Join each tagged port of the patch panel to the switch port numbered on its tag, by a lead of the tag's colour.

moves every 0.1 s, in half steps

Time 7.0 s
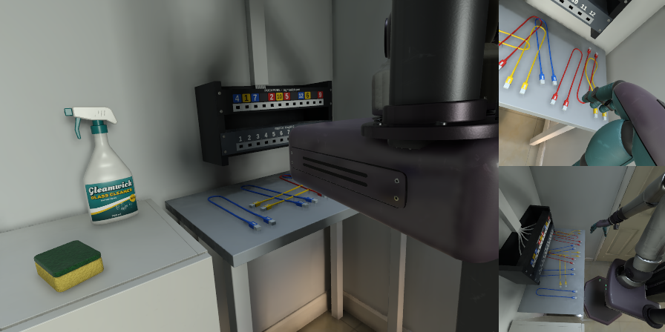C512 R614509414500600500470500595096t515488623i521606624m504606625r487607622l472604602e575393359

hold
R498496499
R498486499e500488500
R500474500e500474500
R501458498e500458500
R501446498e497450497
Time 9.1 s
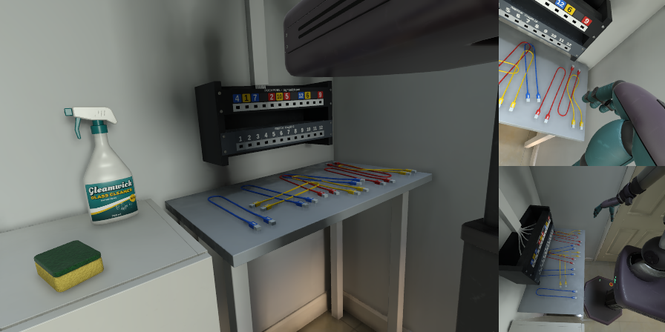C512 R614471414500600500470500595096t515488623i521606624m504606625r487607622l472604602e574356358

R501462498e506454508
R501476498e506470508
hold
hold
hold
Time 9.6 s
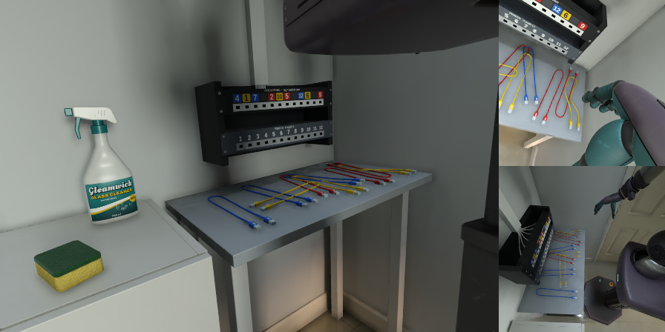C512 R614466414500600500470500595096t515488623i521606624m504606625r487607622l472604602e575350359

R498498499
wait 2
B500498502
B499490508
B497477517
B496462527
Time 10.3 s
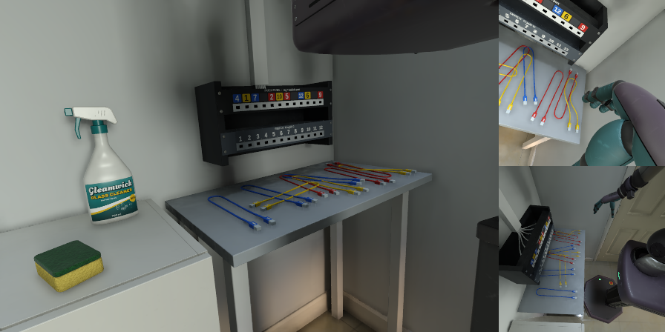C512 R616466417500600500467500594096t515488623i521606624m504606625r487607622l472604602e578350360

B495451535
B495443541
B495439544
B495438545
B495441543
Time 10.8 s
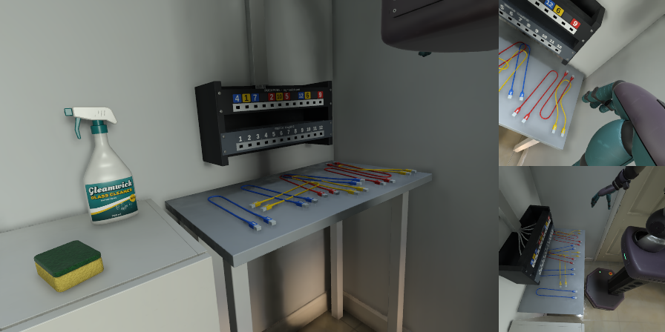C512 R631466430500600500454500589096t515488623i521606624m504606625r487607622l472604602e602350369

B495447539
B496457532
B497468524
B498482514
hold
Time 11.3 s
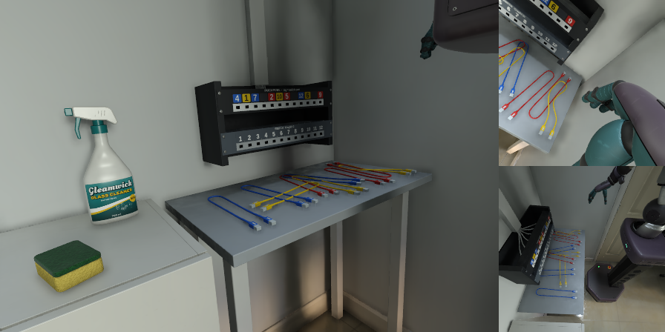C512 R640466442500600500444500583096t515488623i521606624m504606625r487607622l472604602e617350377

hold
hold
hold
hold
hold
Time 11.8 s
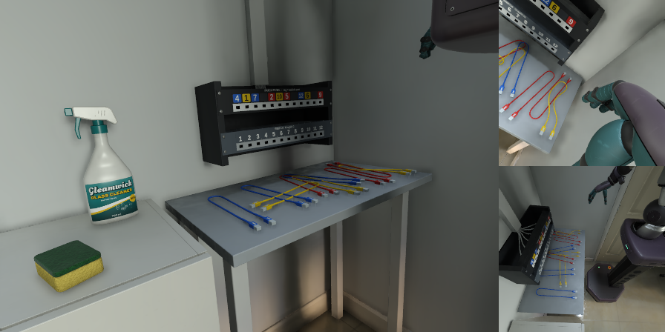C512 R640466441500600500444500583096t515488623i521606624m504606625r487607622l472604602e617350378

hold
hold
hold
Ri498500500m500487500r500495501
Ri496500500m500461491r500472499l501485506
Ri495500500m501443468r501440477l505454502
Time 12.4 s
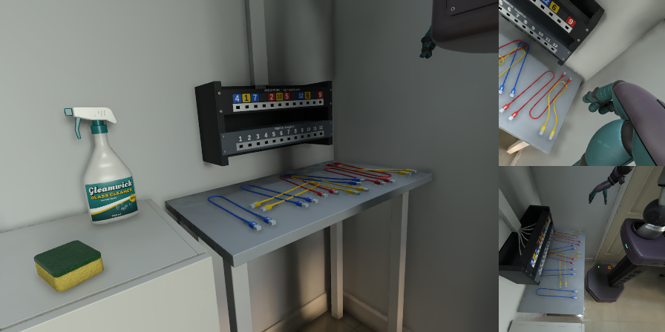C512 R640466441500600500444500583095t515488623i519606624m504590625r487598623l472601604e617350378

Rm502453453r502441452l507437478
Ri498500500m502476459r505466447l506452454
Rm501494479r503492467l504481457
Rm501499493r500499492
Rm500500498r500500498l501500495
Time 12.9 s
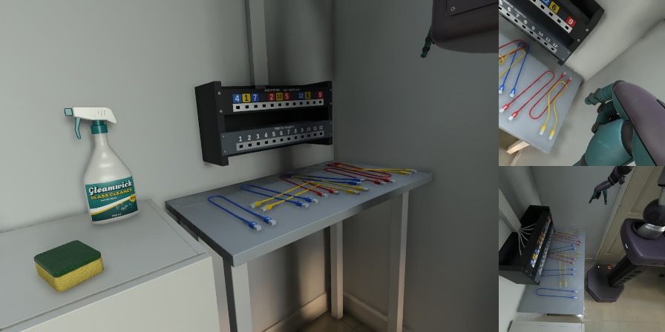C512 R640466441500600500444500583071t515488623i516605624m506543575r491540568l478538564e617350378

R499508502499506502500r499500498l501500498
R492528509495520503500
R484554521492538506500
R478580531489556509500
R473600537488570514500t500505501i500496501
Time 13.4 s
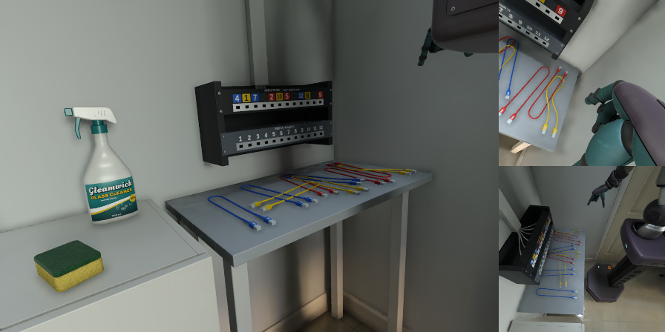C512 R638473444497600497459502591072t515488623i516605624m506543574r490540567l479539560e618352383

R470616540488580516500
R467624540488584519500t500506501i500495501
R467626538490586520500t500507501i500492501e485570623
R465626536491586522500t500506500e460584630
R467628538496586520500t500505500i500495500
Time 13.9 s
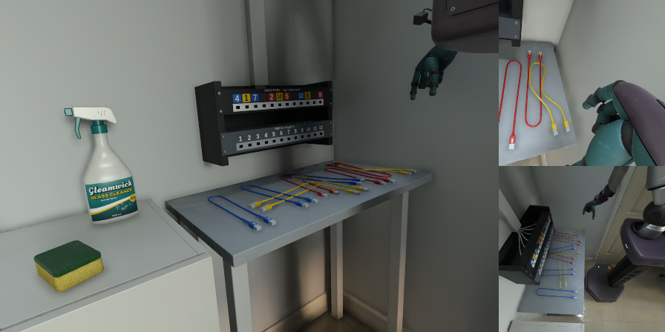C512 R630497452480598495513508599057t515497625i516595626m506543574r490540567l479539560e617363405

R466632539498588520500t500504500i500496500
R466634539501588520500t499505500i499496500
R466634539504588520500t499505500i499495500
R467630538508584518500t500504500
R467626535510578516500t500504500i500496500
